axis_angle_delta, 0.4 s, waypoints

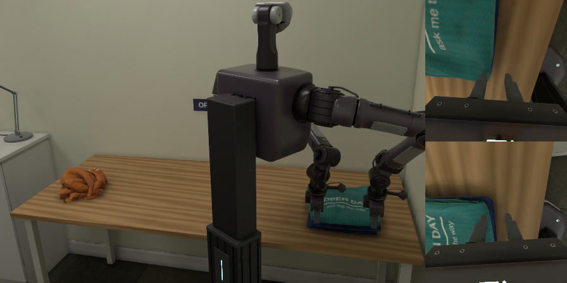R 392 -227 82, 19 14 -97, -78 -58 -24, 32. L 269 -60 83, 19 13 -97, -79 -57 -24, 32. Base. Camera -950 -983 938, 58 74 -33, 78 -63 -5

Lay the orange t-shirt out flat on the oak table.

right position: 0.6 0.9 6.0; rotation: -0.59 0.81 -0.01 8.3
left position: 0.6 0.9 6.0; rotation: -0.56 0.83 0.00 8.2
base: 0.0 0.0 0.0
